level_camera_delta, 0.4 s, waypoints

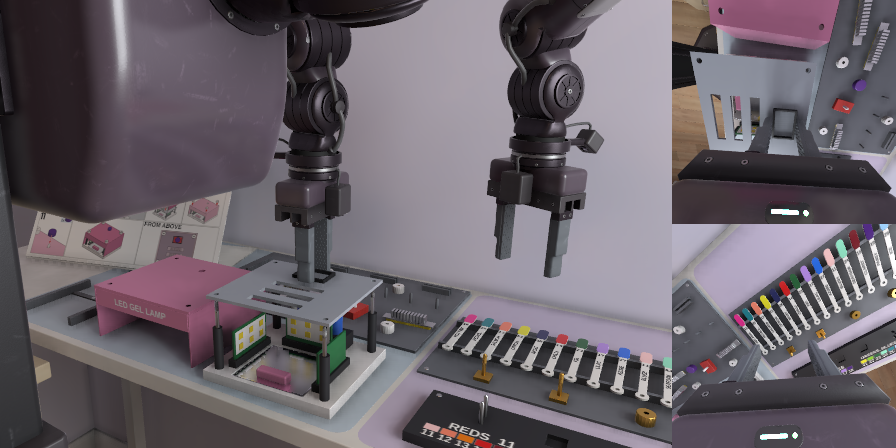R 245 233 690, 0 100 1, 53 1 -85, 67. L -26 254 706, 0 100 0, 46 0 89, 33. Base. Camera 375, 0 27 96, 100 -1 0

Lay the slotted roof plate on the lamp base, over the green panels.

R500500500 L500510500500500500468 B500500500
